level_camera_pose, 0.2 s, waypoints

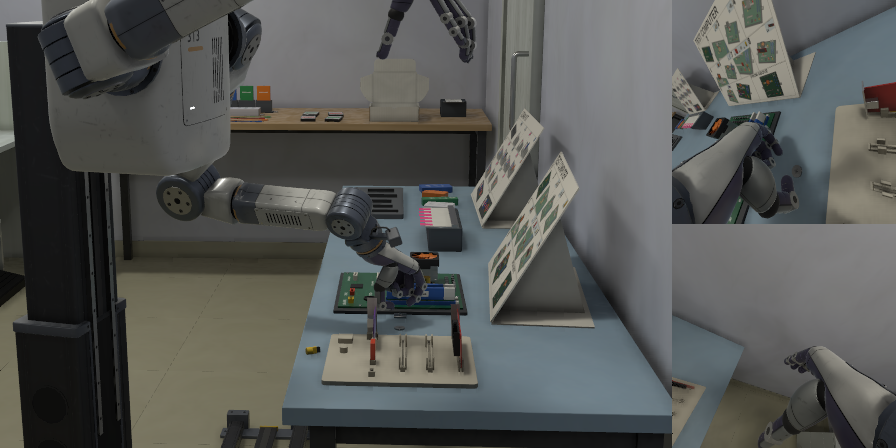R 122 95 1453, 0 100 0, 96 0 -29, 96, tips 15 -12 123, 21 106 124, 4 106 125, -13 107 122, -28 104 102. L 116 593 1848, 0 100 0, -80 0 -60, 18, tips 17 -24 106, 17 -70 108, 6 -43 74, -10 -40 66, -21 -39 59. Base. Camera 1431, 0 23 97, 100 0 0
R530524613500600500596500471096t500500500i500500500m500500500r500500500l500500500 L529648712500600500420500440018t500500500i500500500m500500500r500500500l500500500 B500500500

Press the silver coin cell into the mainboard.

L529653712500600500420500440018
